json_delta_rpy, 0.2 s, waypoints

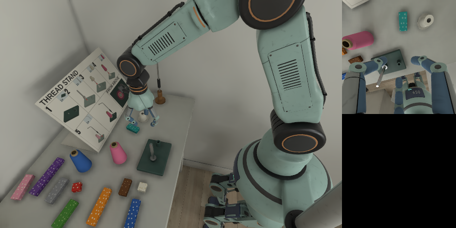R 459 30 154, -1 1 -100, -69 -73 0, 61, tips 0 -38 147, 34 19 147, -33 19 147. Base. Camera 209 419 668, 23 -64 -73, -94 -33 -1

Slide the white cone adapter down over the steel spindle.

{"arm": {"position": {"x": 27.6, "y": -36.9, "z": -22.0}, "rotation": {"roll": -0.3, "pitch": -0.3, "yaw": 0.0}, "thumb": {"thumb_x": 0.0, "thumb_y": -0.1, "thumb_z": 0.0}, "index": {"index_x": 0.1, "index_y": 0.0, "index_z": -0.1}, "middle": {"middle_x": -0.6, "middle_y": 0.5, "middle_z": 0.0}}, "base": {"forward": -0.1, "left": -0.1, "turn_left": 0.0}}
